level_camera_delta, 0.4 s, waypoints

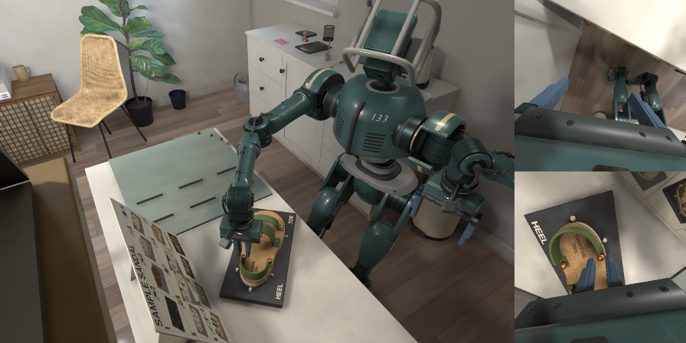R -57 787 598, -1 100 0, -98 -1 19, 19. L 429 624 545, 0 100 0, -66 0 75, 110. Base. Camera 876, -1 63 77, 100 2 0

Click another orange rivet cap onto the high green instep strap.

R495450525500500500500 L500500500 B500500500
